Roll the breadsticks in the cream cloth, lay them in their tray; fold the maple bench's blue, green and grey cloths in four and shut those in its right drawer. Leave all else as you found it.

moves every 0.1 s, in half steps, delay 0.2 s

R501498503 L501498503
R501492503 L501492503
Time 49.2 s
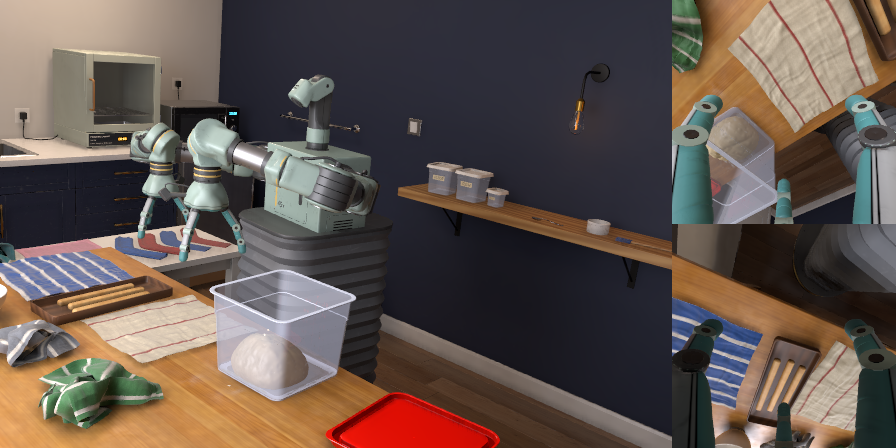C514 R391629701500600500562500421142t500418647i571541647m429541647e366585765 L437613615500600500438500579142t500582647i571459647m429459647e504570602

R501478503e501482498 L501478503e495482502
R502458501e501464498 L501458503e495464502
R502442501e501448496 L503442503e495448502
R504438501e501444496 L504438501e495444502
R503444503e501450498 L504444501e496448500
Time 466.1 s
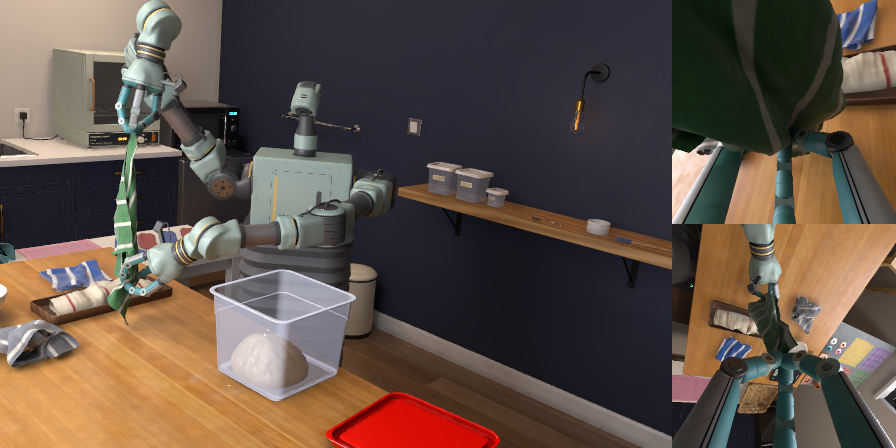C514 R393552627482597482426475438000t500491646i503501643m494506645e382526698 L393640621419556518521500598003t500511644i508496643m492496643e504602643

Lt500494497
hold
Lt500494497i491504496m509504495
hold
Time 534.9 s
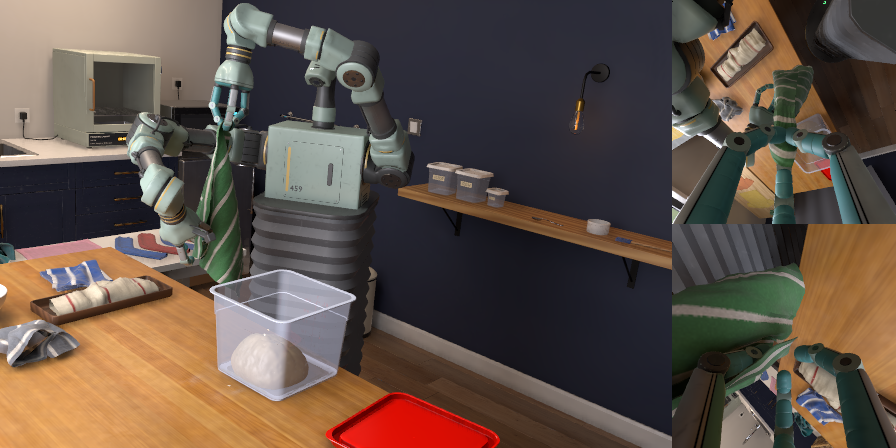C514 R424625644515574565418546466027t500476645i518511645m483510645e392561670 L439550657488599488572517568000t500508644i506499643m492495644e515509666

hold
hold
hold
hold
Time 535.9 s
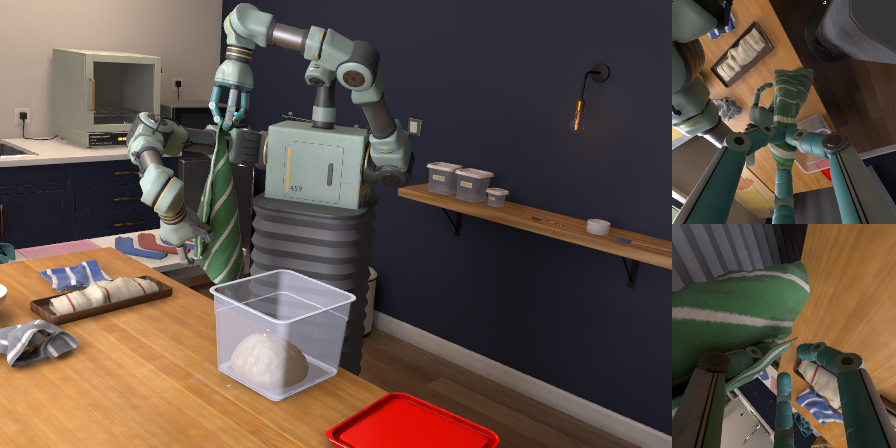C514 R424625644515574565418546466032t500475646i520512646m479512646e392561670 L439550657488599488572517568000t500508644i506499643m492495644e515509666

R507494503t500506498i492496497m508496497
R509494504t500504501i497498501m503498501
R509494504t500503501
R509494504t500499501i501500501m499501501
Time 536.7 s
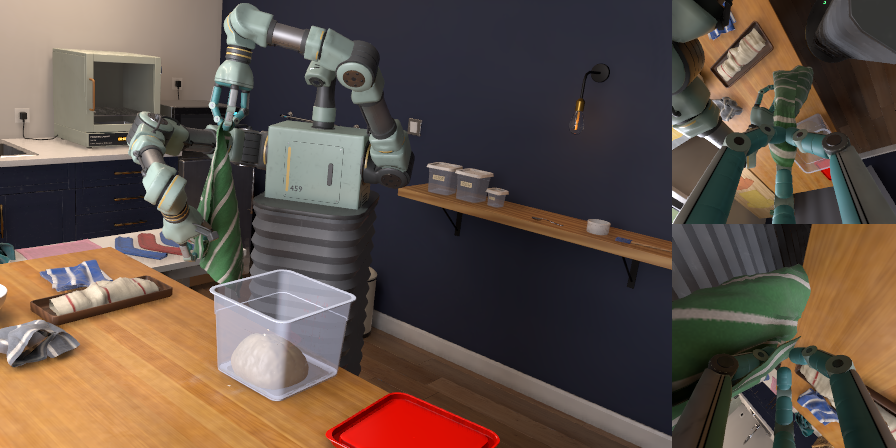C514 R425624644515574565418546466006t500487644i509505643m491505643e393560670 L439550657488599488572517568000t500508644i506499643m492495644e515509666

R507494505t500507497i492495496m507495496
R509494506
Rm507495496
R509496504t500508497i492495495m508495496
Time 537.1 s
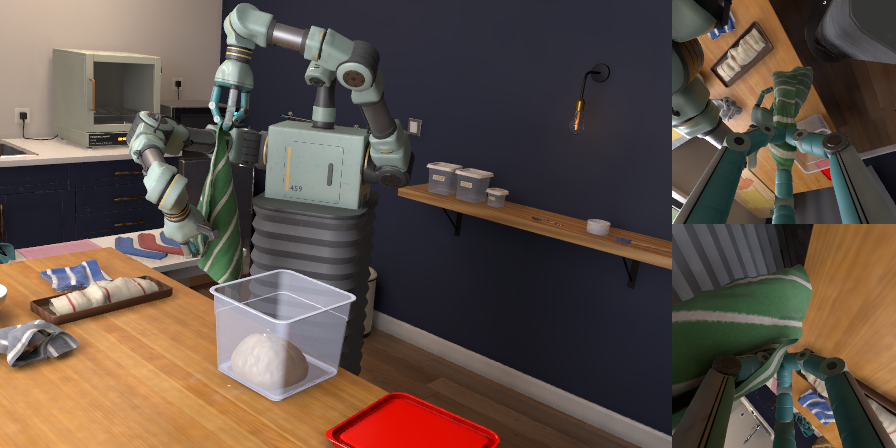C514 R426624645515574565418546466001t500488644i505504642m494504642e392560670 L439550657488599488572517568000t500508644i506499643m492495644e515509666

R507494503t500508496
R507494503i491494495
Rt500509496m509494495
hold
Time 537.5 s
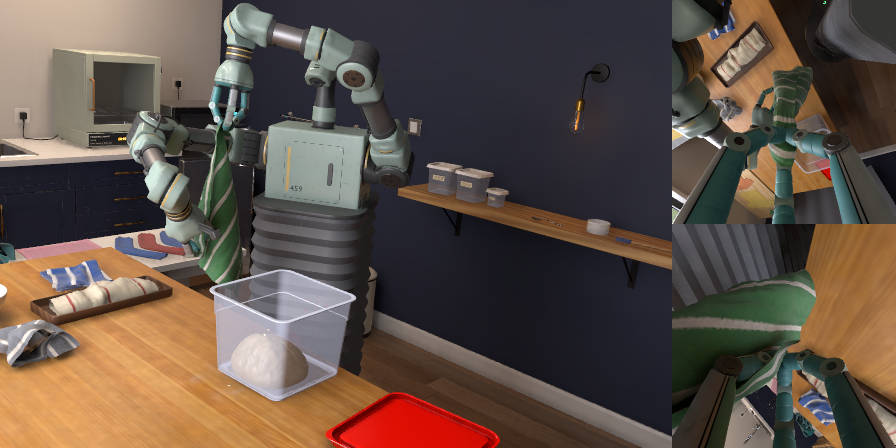C514 R427623645515574565418546466001t500488644i505504643m494504643e392560670 L439550657488599488572516568000t500508644i506499643m492495644e515509666

Ri491494494
Rt500510495i490494494
Rm510494494
hold
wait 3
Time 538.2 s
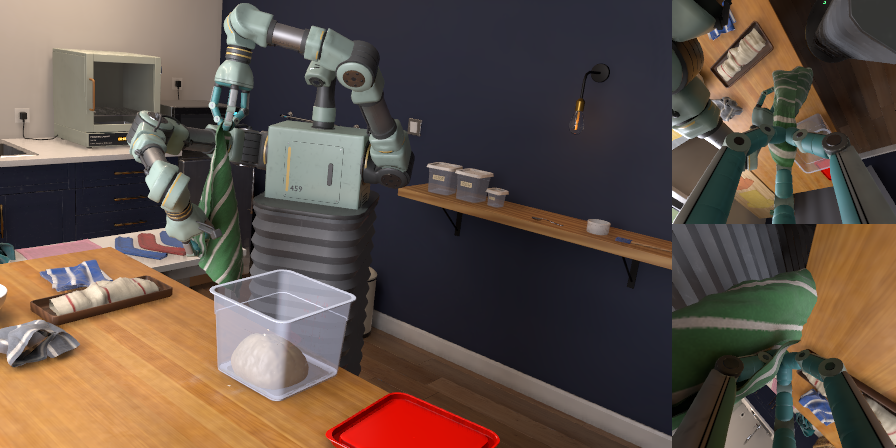C514 R427623645515574565418546466000t500488645i505504643m495504643e393560670 L439550657488599488572517568000t500508644i506499643m492495644e515509666

R500496500
R497492497497502503500
R492488493496504505500 L506498502499498502500
R491484490493506506500 L506498500
R488482487493508508500 L506498500499496502500
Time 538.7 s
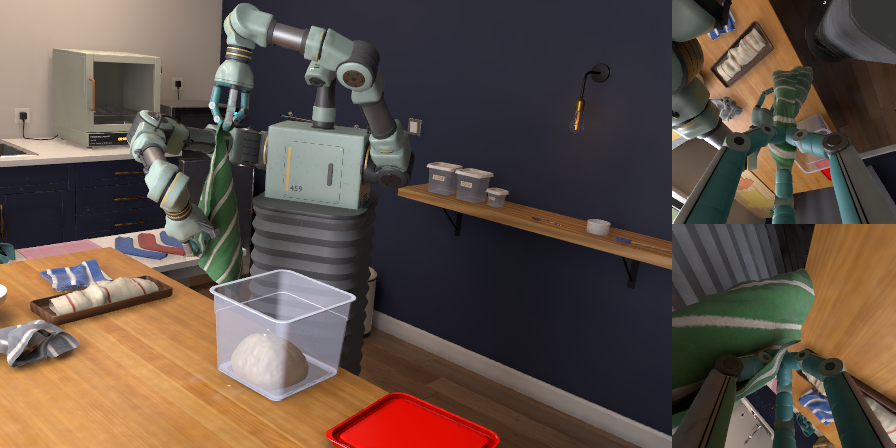C514 R426623644515575564418545466000t500488645i505504643m495504643e393559670 L439550657488599488572517568000t500508644i506499643m492495644e515509666

R485482483493508508500
R483480483492508510500 L506498500500496500500
R481480482492510510500 L506500500500496500500
R481478482492510510500 L506500500500494500500
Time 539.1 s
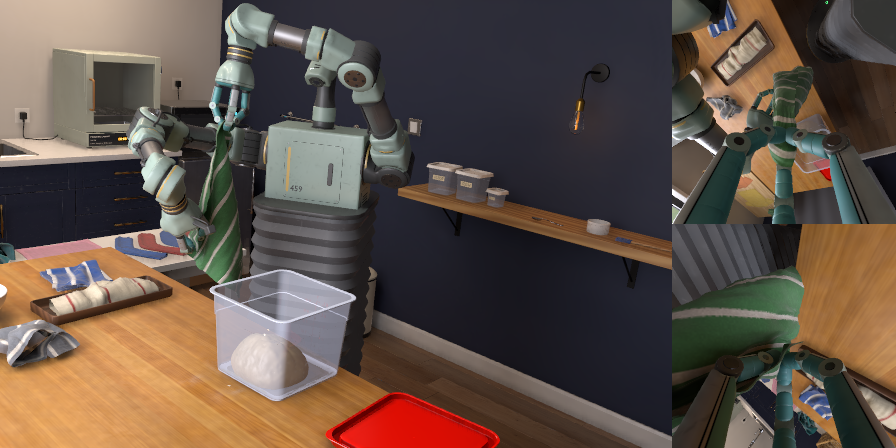C514 R423620641514578561414541468000t500488645i505504643m495504643e392557670 L440550657488599488570517569000t500508644i506499643m492495644e516509666

R480478479491512512500 L506500500
R480476479491512512500 L506498500500494500500
R480478479489512511500 L506498500
R480476479489514511500 L506500500502494501500
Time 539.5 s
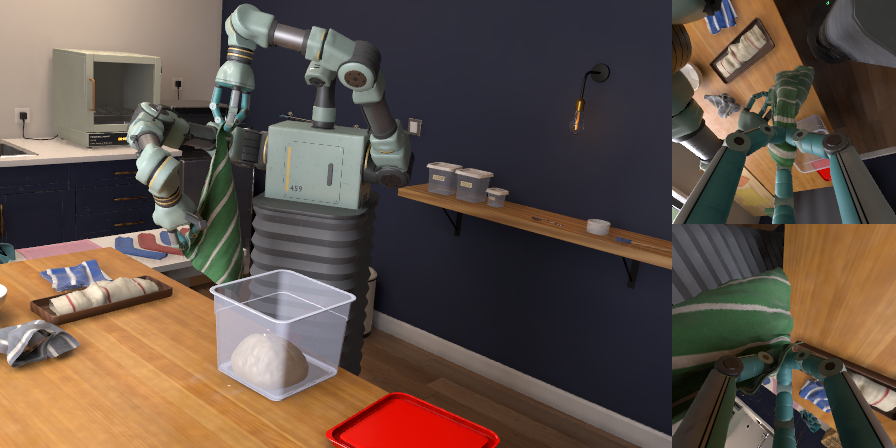C514 R420617637513582556410534472000t500488645i505504643m495504643e393554671 L440551656488599488568517571000t500508644i506499643m492495644e516509666

R480476479489514513500 L506500500501494503500
R480476479489516513500 L506502502501494503500
R481476477488518515500 L506502502501494503500
R479476477486520514500 L506502502500492500500
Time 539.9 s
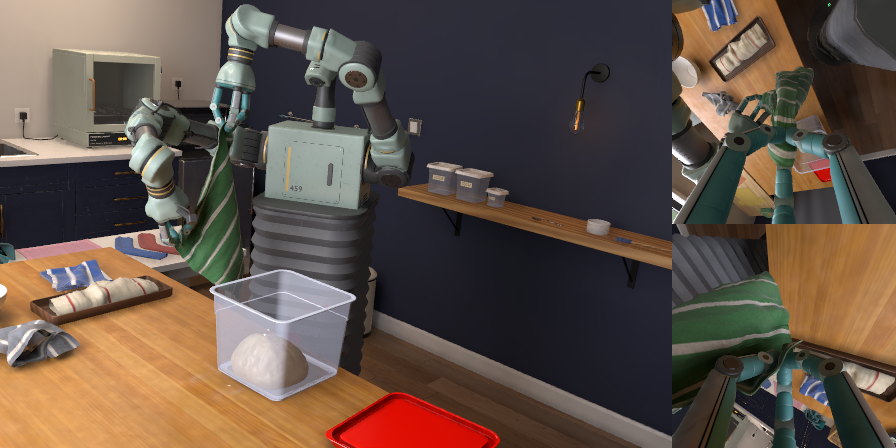C514 R416614633512586550406527477000t500488645i505504644m495504643e392552672 L441551656488599488566517573000t500508644i506499643m492495644e517509665

R480474475485522516500 L507504503500492500500
R478474474485524516500 L507504503500492500500
R478474474485524516500 L507504503501492503500
R480474475483524515500 L507506503501490503500
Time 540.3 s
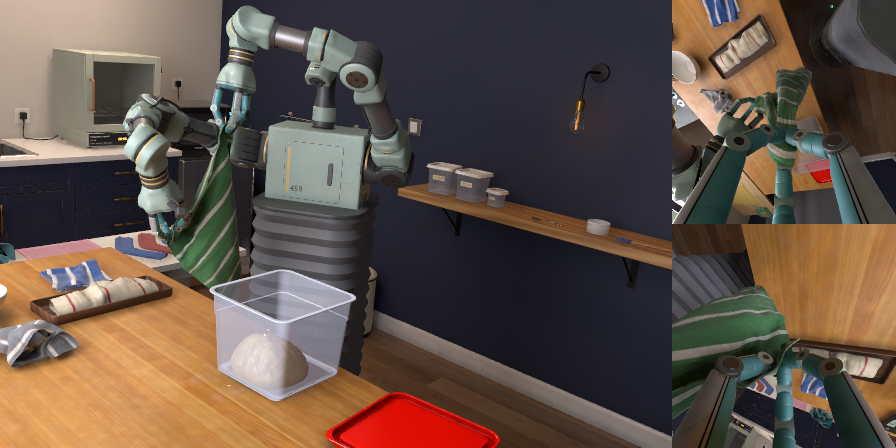C514 R412610628511590542403518487001t500488645i506504644m495504643e392549673 L441552656488599488563517576000t500508644i506499643m492495644e517509665

R480472475484524513500 L508506501501490503500
R481472477484524513500 L508506501502490501500
R480472479484524513500 L507506503502492501500
R482472480484524513500 L509508504502492501500
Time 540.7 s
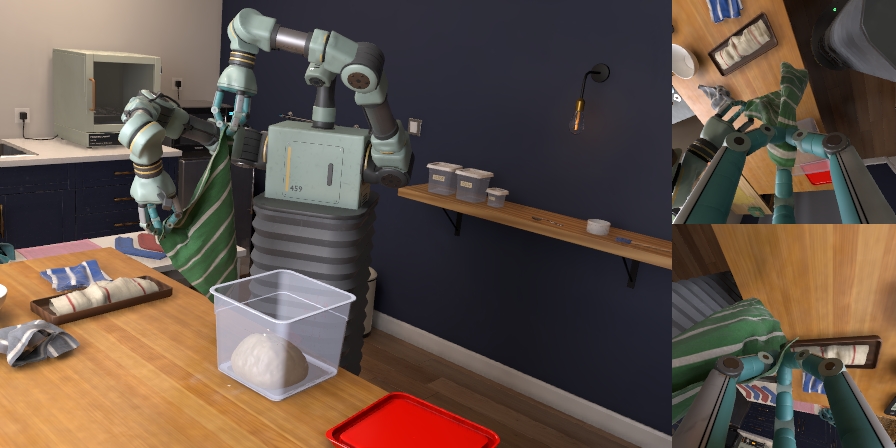C514 R409607623509594532400510499001t500488645i506504644m495504643e391547674 L442553656488598488558517579000t500508644i506499643m492495644e518510664

R485472479484524513500 L510508502502490501500
R485470479485522511500 L510508502501490503500
R487470478483522510500 L509510499501490503500
R487468480483522510500 L509512499501490503500
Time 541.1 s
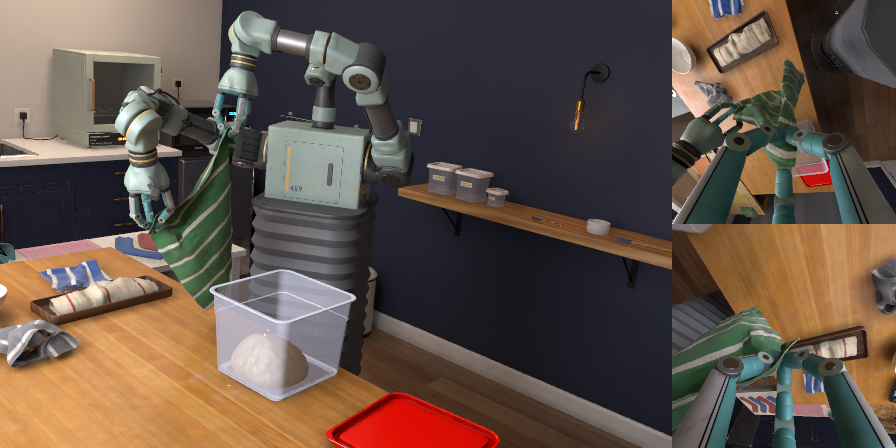C514 R405603619506597523401503511001t500488645i506504644m495504643e390545676 L442555656488599488554517583000t500508644i506499643m492495644e519510662

R487468480483524510500 L509512499502490501500
R486468481483524510500 L508512501500490500500
R486468481481524510500 L510512502500490500500
R488470482482522508500 L511514500501490503500
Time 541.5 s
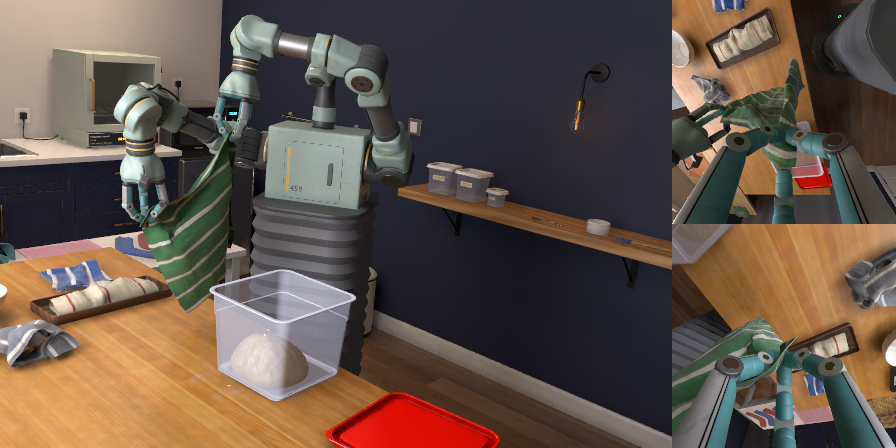C514 R403598615503599513403500524001t500488645i506504644m495504643e390543678 L443557656488599488549516585000t500508644i506499643m492495644e520511661

R490470483482522508500 L511516500501488503500
R493472484482522508500 L509516499501490503500
R494474487482522508500e491502505 L508518501502490501500
R496476490483522506500 L508518501502490501500
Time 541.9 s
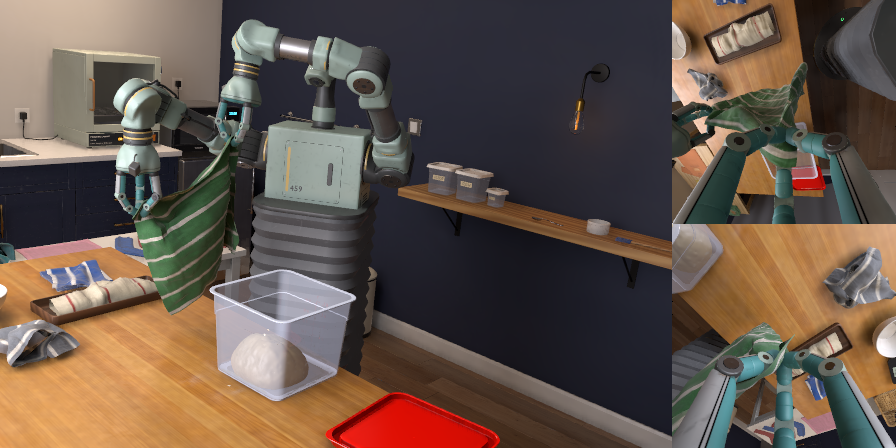C514 R400594611500600503407499536001t500488645i506504644m495504643e388541680 L444560655488598488544516588000t500508644i506499643m492495644e521512659

R495478491483520506500 L507520503502488501500
R494480493483520506500 L507524503501488503500
R498480495483522506500 L509526504501488503500
R498480493483522506500 L510528502501488503500
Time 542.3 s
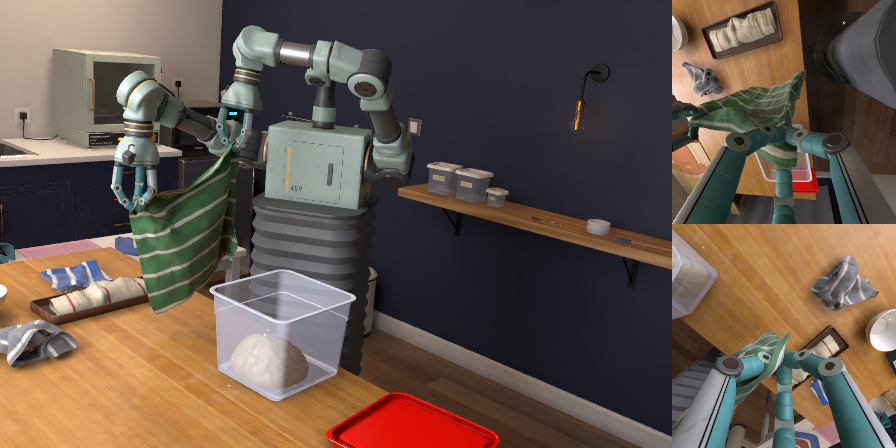C514 R399591609496600493412500547001t500488645i506503644m495504643e386541682 L445563655488599488538516591000t500508644i506499643m492495644e522514657

R500480494483522504500 L510530502502490501500
R500484494483518504500i489494493 L509530504502490501500
R500486496483518504500 L509532504502490501500
R501488498484516502500 L509530504
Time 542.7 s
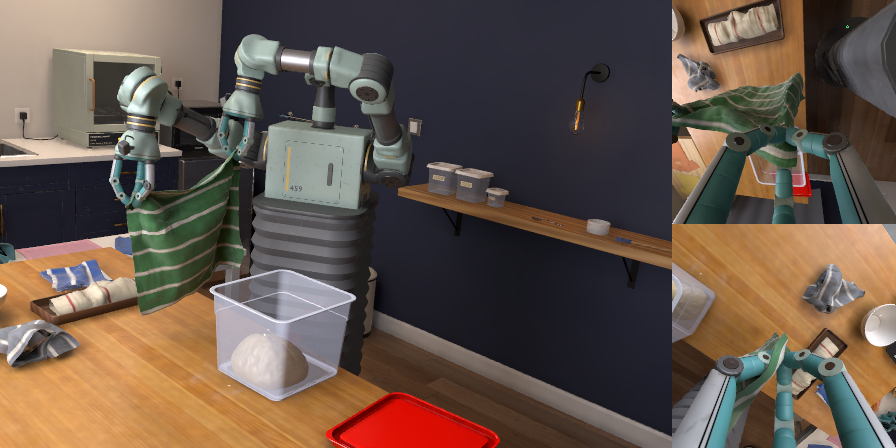C514 R398588608492599485418503557001t500488645i506503644m495504643e384541684 L446568655488599488533515593000t500508644i506499643m492495644e523516655

R500490500486514503500 L509530504499492502500
R504494501488510502500 L509530504
R506496500488508502500 L507530503
R506498500488508502500 L508530501500496500500
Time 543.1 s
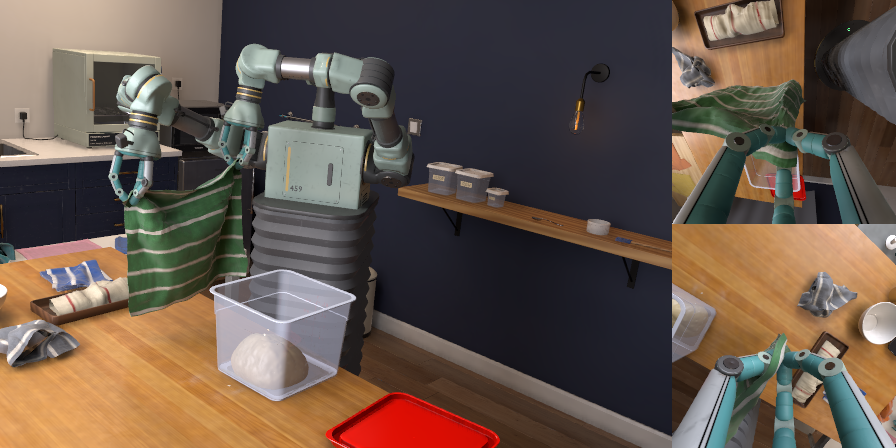C514 R397587607489597477423506563001t500488645i506503644m495504643e381541686 L447574656488598488528515595000t500508644i506499643m492495644e524518652

R506500500490508503500 L507532503
R506500502491506501500 L507532503502496501500
R506500502491506501500 L509532504
R507500503491504501500 L509530504
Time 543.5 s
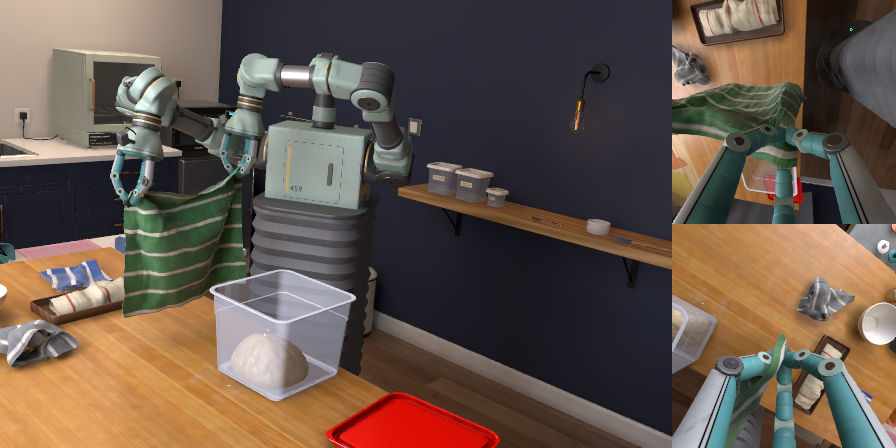C514 R398587606487595472425509566001t500488645i506503644m495504643e380542688 L448579656488599488527515595000t500508644i506499643m492495644e524521650

R508500501493504502500 L507530503500498500500
R507500503493504502500 L507528503
R506500502 L507524503500498500500
R506500502496504500500 L506520502
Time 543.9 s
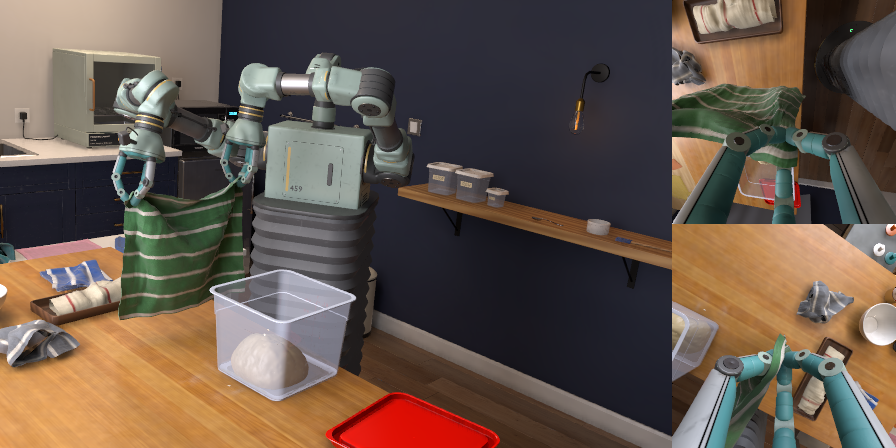C514 R398587606486594469427512567001t500488645i506503644m495504643e378543689 L448584656488599488525515596000t500508644i506499643m492495644e524523648

R504500501 L506514502
hold
hold
L504500501
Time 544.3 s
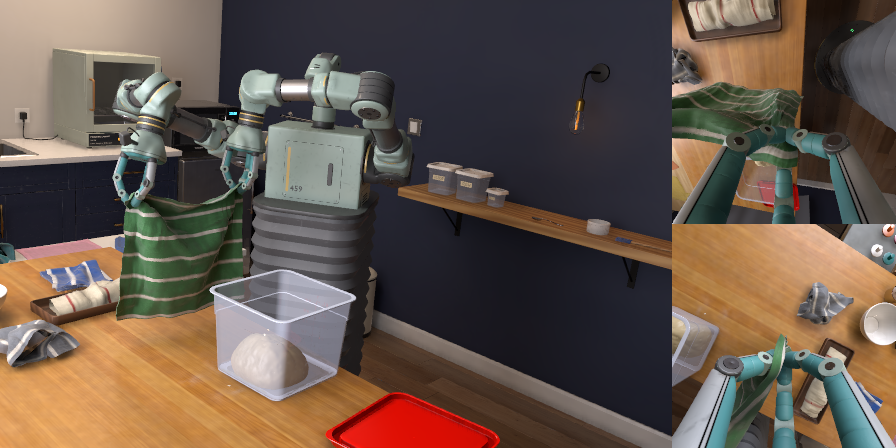C514 R399588606486593467428513568001t500488645i506503644m495504643e378544689 L449587656488599488525515596000t500508644i506499643m492495644e524525647

hold
hold
hold
hold
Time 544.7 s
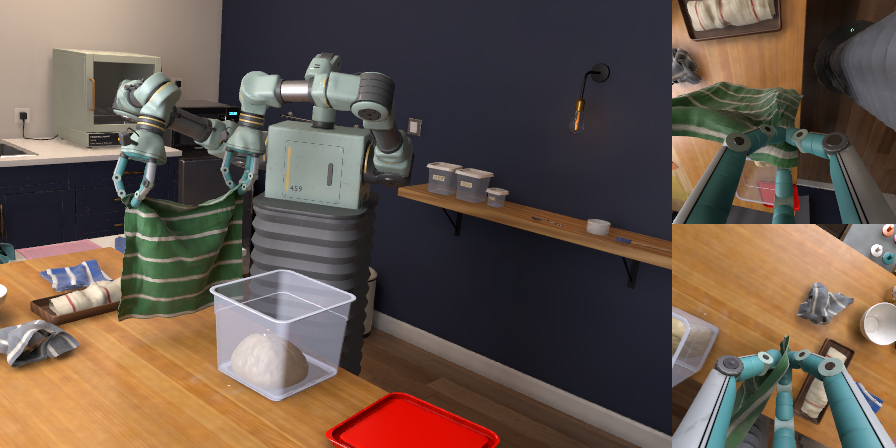C514 R399588606486593467428513568001t500488645i506503644m495504643e378544689 L449588656488599488525515596000t500508644i506499643m492495644e524525647

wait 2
R502498505497500501500 L502498505
R501498509497500503500 L500498511
R499500514494500504500 L498500516
R496500520493500506500 L496500520
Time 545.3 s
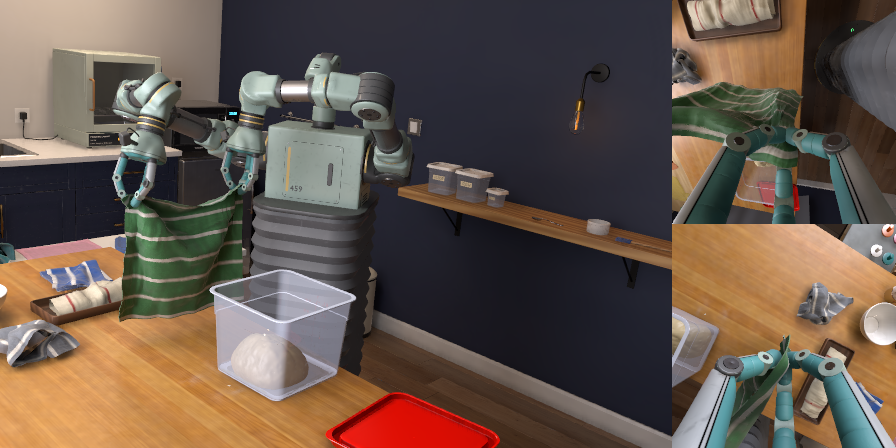C514 R399588606485593466428513568001t500488645i506503644m495504643e377544690 L449588656488599488525515596000t500508644i506499643m492495644e524525647

R497500525493502508500 L497502525501500498500
R496500526493502508500 L496502526
R494502526492502510500 L496502526503500499500
R494504526492500510500 L496502526503500499500
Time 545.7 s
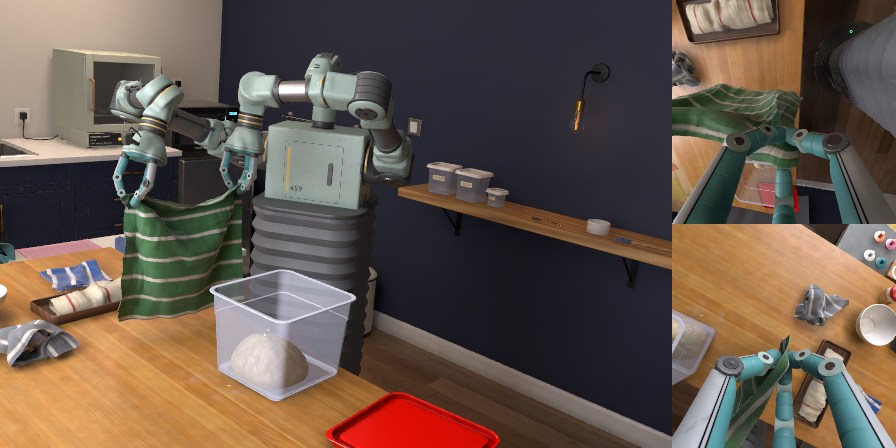C514 R397589609482591463428514568001t500488645i506503644m495504643e374544693 L448588659489599488525514596000t500508644i506499643m492495644e522525648

R494504526492500510500 L494504526
R494504526491500507500 L494504526503500499500
R495504524493500506500 L495504524
R496504520493502506500 L496504522
